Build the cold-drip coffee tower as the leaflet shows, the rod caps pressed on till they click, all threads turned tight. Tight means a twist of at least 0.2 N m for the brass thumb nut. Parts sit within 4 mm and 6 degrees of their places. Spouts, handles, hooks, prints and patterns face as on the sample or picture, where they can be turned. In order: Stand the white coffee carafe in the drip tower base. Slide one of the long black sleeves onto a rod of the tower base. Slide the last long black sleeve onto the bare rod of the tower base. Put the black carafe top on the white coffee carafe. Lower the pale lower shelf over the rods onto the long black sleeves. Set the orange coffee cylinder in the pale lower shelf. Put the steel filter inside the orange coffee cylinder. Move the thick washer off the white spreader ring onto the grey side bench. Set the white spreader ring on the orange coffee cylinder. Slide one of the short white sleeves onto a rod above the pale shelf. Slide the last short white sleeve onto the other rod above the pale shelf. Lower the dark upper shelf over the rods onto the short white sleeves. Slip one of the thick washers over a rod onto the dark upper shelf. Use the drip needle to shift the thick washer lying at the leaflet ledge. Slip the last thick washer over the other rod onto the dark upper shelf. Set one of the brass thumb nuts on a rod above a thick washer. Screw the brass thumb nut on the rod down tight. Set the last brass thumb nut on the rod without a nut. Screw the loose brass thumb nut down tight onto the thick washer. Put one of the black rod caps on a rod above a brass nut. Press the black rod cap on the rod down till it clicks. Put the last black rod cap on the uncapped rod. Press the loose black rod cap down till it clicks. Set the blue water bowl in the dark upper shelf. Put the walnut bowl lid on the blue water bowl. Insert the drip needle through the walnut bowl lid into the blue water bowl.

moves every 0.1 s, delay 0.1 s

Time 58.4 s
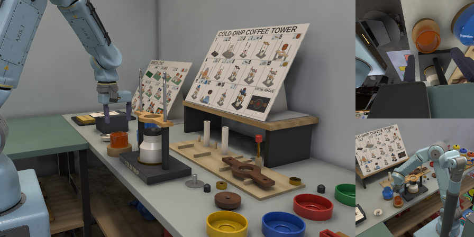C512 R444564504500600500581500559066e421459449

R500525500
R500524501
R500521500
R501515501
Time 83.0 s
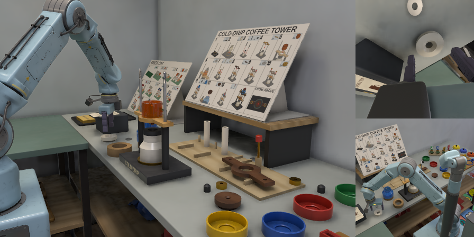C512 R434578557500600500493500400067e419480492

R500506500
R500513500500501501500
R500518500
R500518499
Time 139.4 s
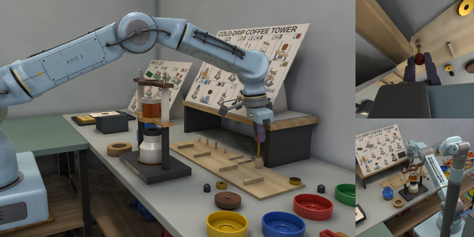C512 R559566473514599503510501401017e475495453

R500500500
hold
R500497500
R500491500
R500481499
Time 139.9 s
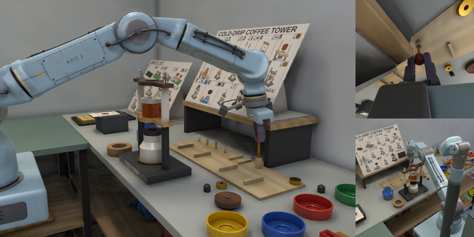C512 R559566473515599503510501401017e475494453

R499470499500500499500
R496470501500499497500
R489476504501498494500
R483489510501498490500
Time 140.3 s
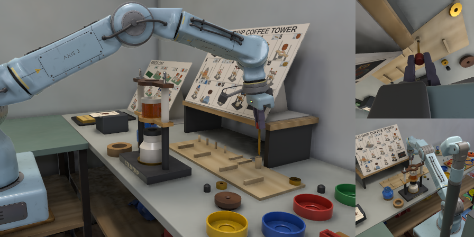C512 R558554473518598503511501401017e470485452

R479500517502497486500
R479509525502496484500
R483516529503496483500
R491520531503496483500
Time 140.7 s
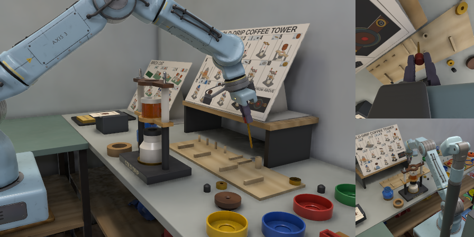C512 R550554479535593507515501401017e461474455

R500521529503496484500
R505519524503496486500
R507514515502497490500
R505508507501498495500
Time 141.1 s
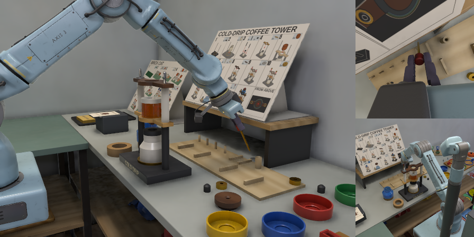C512 R549563492555582513521501402017e458474463

R502503503501499498500
hold
hold
R500503499499501500500
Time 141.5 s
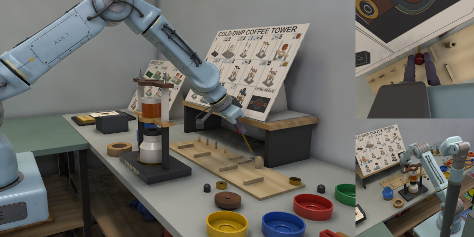C512 R550565494559579515523502403017e458476465

R500506498
R502509499
R505511500
R506511501
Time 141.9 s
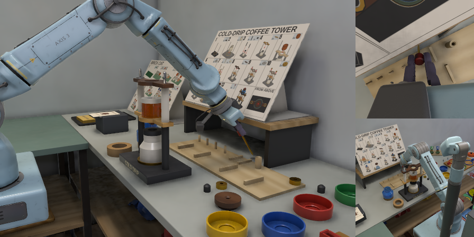C512 R551567493559580514522501403017e459477466

R504508501
R500504501
R496501502
R491500503
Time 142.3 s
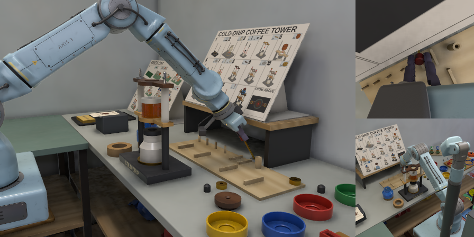C512 R552571493559579514522501403017e461480467

R488500503
R489500502
R493501501
R497501500
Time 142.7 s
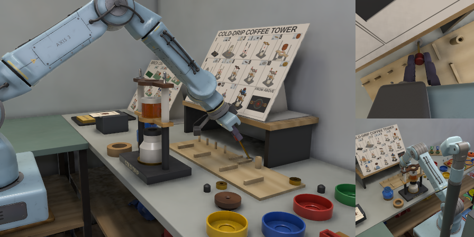C512 R548571495559579514522501403017e458478469

hold
hold
hold
R497495500
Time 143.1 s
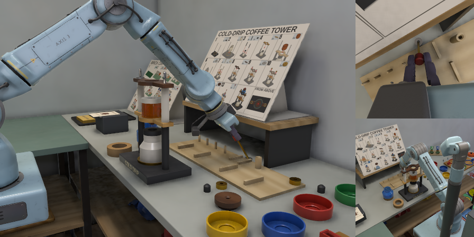C512 R547571495559579514522501403017e458478469

R493489499
R490480496499500502500
R488475493499501504500
R492473486498502508500
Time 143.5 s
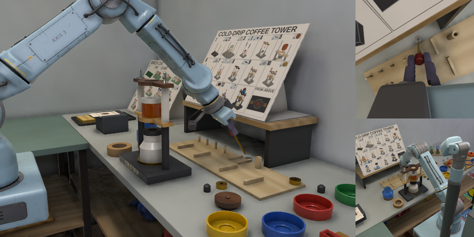C512 R544565494557581513522500402017e455474468

R498477479497503513500
R509481473497504516500
R516486470497504517500
R523492471497504517500
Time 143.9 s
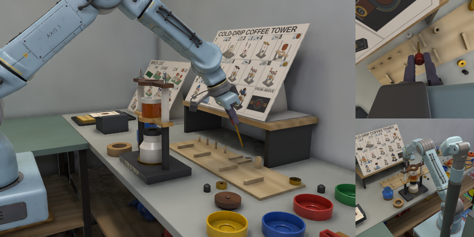C512 R544555484542591508517501401017e455469459

R526495474497504517500
R525500481498504515500
R523503487499503513500
R518503492499502509500
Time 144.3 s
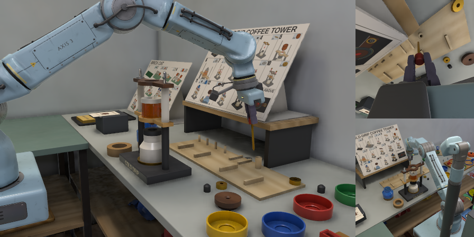C512 R555554474519598503512500401017e467481454

R512504495499502506500
R506502499500501503500
hold
R500500500
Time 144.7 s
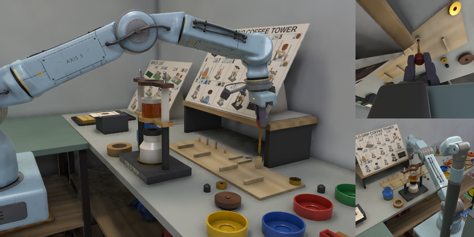C512 R560555473511599502510501401017e475494453

hold
hold
R500502501500500501500
R500505501
R500507501
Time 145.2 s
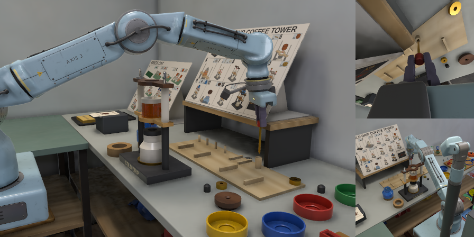C512 R560555473511599502510501401017e475495453

R499507500
R499509500
R500512500
R500513500
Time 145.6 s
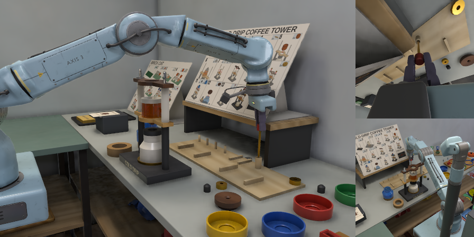C512 R559560473511599502510501400017e476496454

R500513500
R500511500
R500509500
R500506500
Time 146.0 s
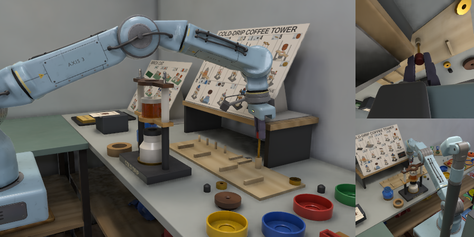C512 R559564473511599502510501401017e476497454

R500504500
hold
hold
R500500500500500500514
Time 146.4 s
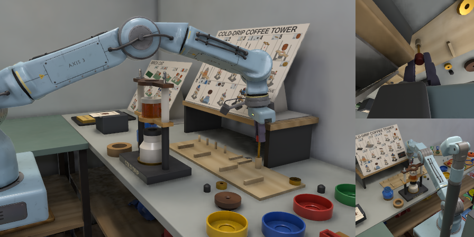C512 R559566473511599502510501400017e477498454

hold
hold
hold
hold
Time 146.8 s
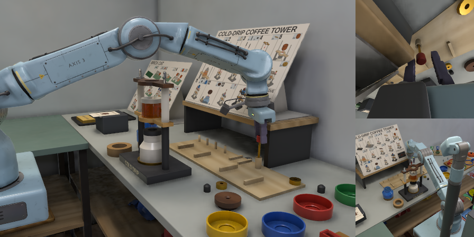C512 R559566473511599502510501400031e477498454

hold
R500500501
hold
R500500501
R500496501
R500491501
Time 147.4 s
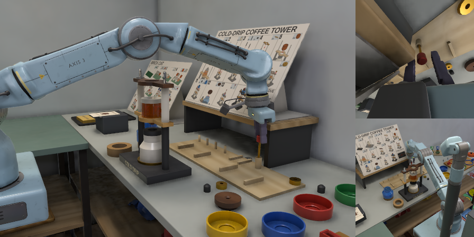C512 R559566473511599502510501400031e477498454

R499485501
R496482501
R490485504500498497500
R484494507501495493500
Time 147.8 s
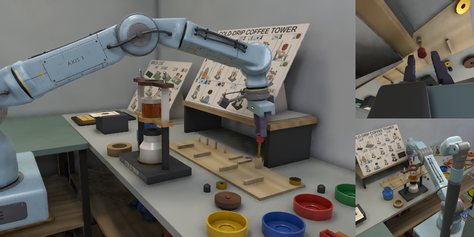C512 R558560474511599502510501401031e474492454

R480503512502492490500
R480512516502491488500
R483520522503490487500
R489524524503490486500
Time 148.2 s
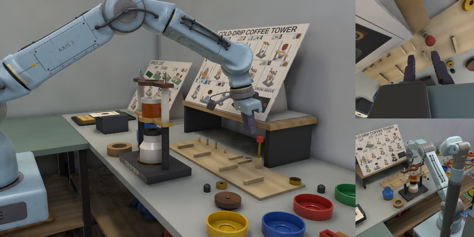C512 R551562478524597506520501402031e467481455

R496525523504490486500
R500526524505490487500
R504525523505490487500
R507522520505491489500
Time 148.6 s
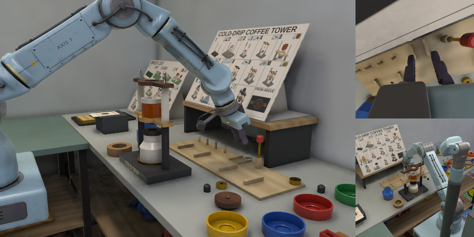C512 R548574490543589518537501407031e466481457

R508516515504494491500
R507509509503496494500
R504504506
R503501501500499499500
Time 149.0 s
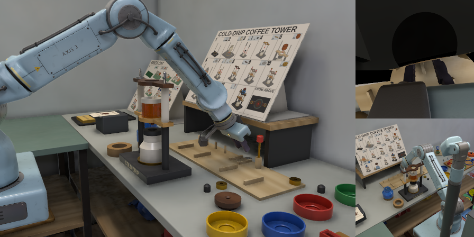C512 R551580496551582526545501411031e469486456

R501500500
hold
hold
hold
R503505502500501500500
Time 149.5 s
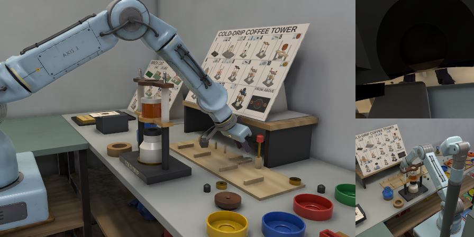C512 R552580496551582526545500411031e469486456

R507511504500502500500
R509516506
R510517505
R509513502
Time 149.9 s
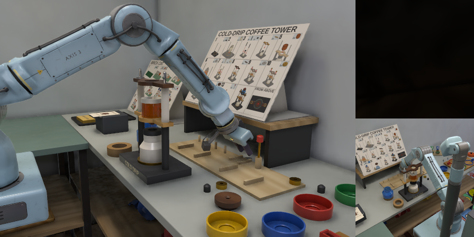C512 R555585498551582525544501410031e472492459

R507508499
hold
R501501499
hold
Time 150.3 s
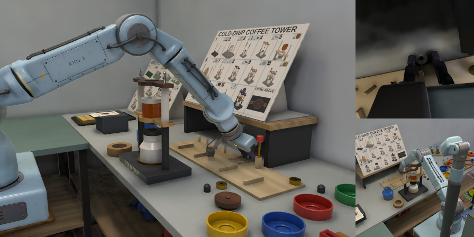C512 R557588498551582525544501410031e474495459

hold
R500500500500500500488
hold
hold
hold
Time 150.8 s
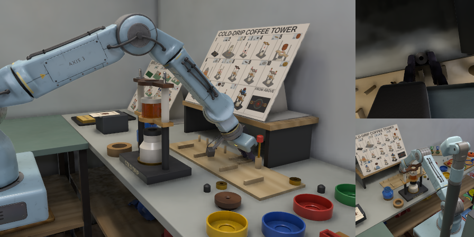C512 R557588498551582525544501410024e474495459

hold
R500500500500500500493
R500499500
R500498500501500499504
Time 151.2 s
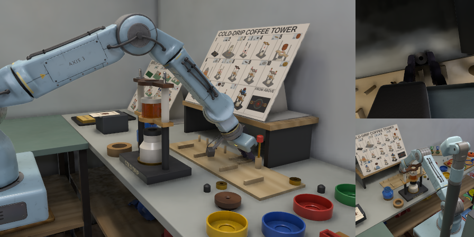C512 R557588498551582525544501410023e474495459

R500495500502500497500
R500492500502500496500
R499490500502500495500
R498490499502500495500
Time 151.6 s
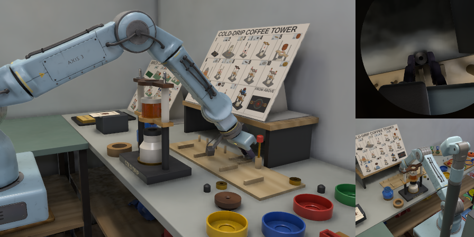C512 R557585498555579527544501410023e473493458

R495491498502500497500
R492491496
R488492494499500501500
R484492492498500504500
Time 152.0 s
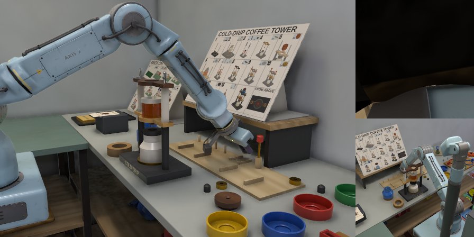C512 R554581496558576529544501410023e470487456

R484493492
R488494493499500502500
R491490496
R493480497
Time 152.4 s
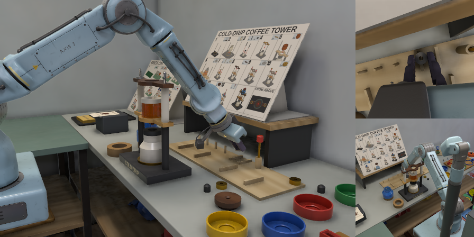C512 R548577493555579527544501410023e467481454

R493468497
R492457496
R490451495
R489449495
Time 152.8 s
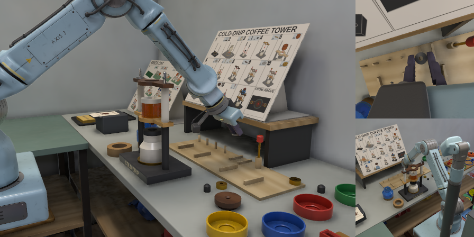C512 R544560491555579527543501410023e458469451

R487450495500499500500
R485452494500497501500
R483450491500495501500
R481452490499494501500
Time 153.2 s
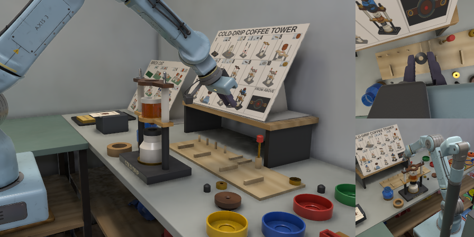C512 R538538488553579529547501412023e447457443

R478455489499493501500
R475456488499492502500
R472460485499492502500
R468465483499492501500
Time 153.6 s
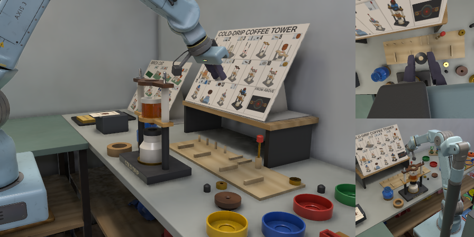C512 R528521484549581533555500417023e437450436

R463470479500492501500
R460477477500492502500
R458486475
R456495473500497501500
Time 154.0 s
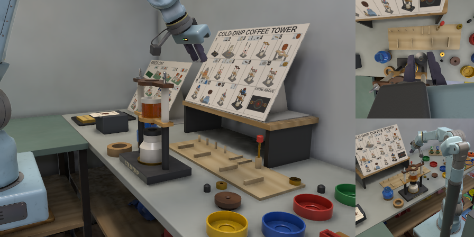C512 R512510475544582538564501423023e421442427

R459505474
R464511475
R472512480
R482509486499501500500
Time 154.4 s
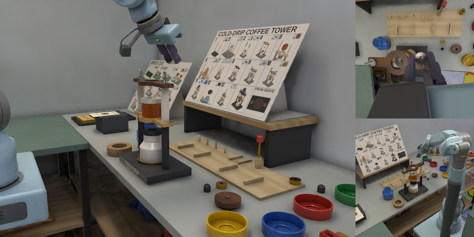C512 R494512463543582538566501424023e400437428

R492506492
R497503497500500500500
hold
R500500500
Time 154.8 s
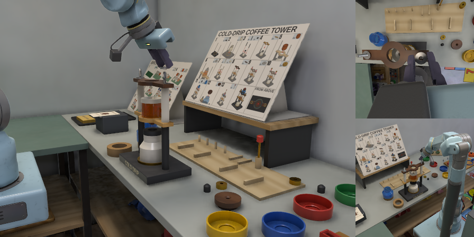C512 R492514461543582538565501424023e397436429

hold
R500501500
R500503500
R500504500
R500504500
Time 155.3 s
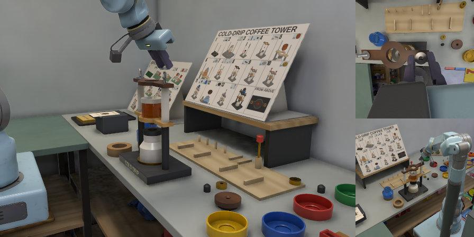C512 R492515461543582538565501424023e398436429

R500504500
R500504500
R499506500
R499509500
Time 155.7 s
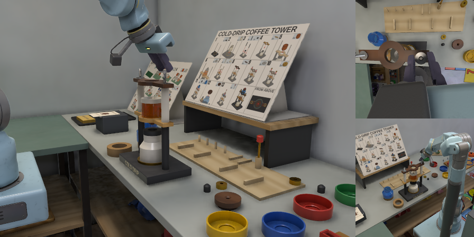C512 R491517461543582538565501424023e399437428

R500511500
R500514500
R500512500
R500508500
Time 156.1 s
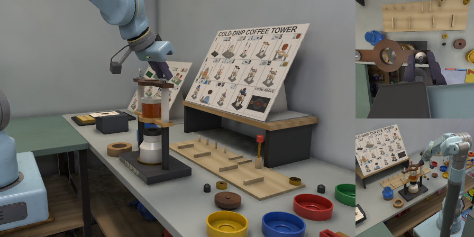C512 R491522461543582538565501424023e402437427

R500504500
R500502500
hold
hold
R500500500500500500510
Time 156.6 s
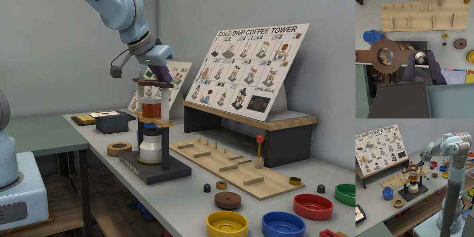C512 R491523461544582538565500424023e403437427

hold
hold
hold
hold
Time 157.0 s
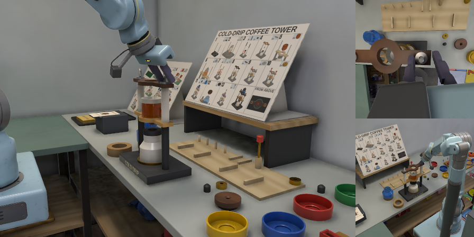C512 R491523461544582538565500424033e403437427

hold
R500500501
hold
R499497501
R499492500
R499484500
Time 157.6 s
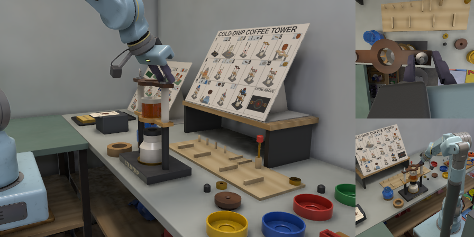C512 R491523461544582538565500424033e402437427

R500476500
R505477500
R513485499500499500500
R524498496500497500500
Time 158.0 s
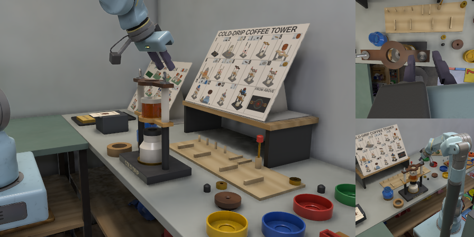C512 R492514461544582538565500424033e399437428

R533510494501495500500e541505480
R540520493501494499500
R542525492501493499500
R541528492501492499500
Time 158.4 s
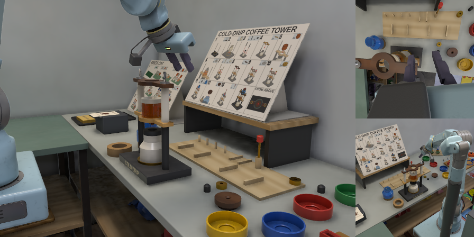C512 R507519459541581542571500429033e419441419

R541531491502492498500
R539531491502493498500
R538532491501493499500
R538534491501493499500
